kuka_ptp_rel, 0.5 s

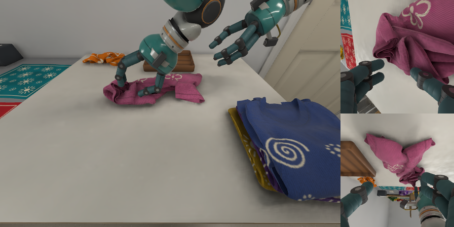R joints 70 54 -67 70 -51 58 11, 564 -135 927, 7 74 -67, -100 2 -7, 75, tips 0 -47 145, 12 46 146, -12 46 146. L joints 98 10 -110 59 -88 98 -24, 481 103 862, 0 69 -73, -1 -73 -69, 40, tips 0 29 146, 12 -28 147, -12 -28 147. Torso joints 488. Base. Head 0 45. Camera 189 0 1047, 71 0 -71, 0 -100 0

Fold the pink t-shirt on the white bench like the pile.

R: GRIP(75.8)
L: PTP_REL {A1 -0.99, A2 -0.60, A3 -0.48, A4 -1.47, A5 -0.50, A6 -0.65, A7 -0.59}
L: GRIP(39.3)
L: SET_index({index_x 0.0, index_y 1.1, index_z 0.1})
L: SET_middle({middle_x 0.0, middle_y 1.1, middle_z 0.1})
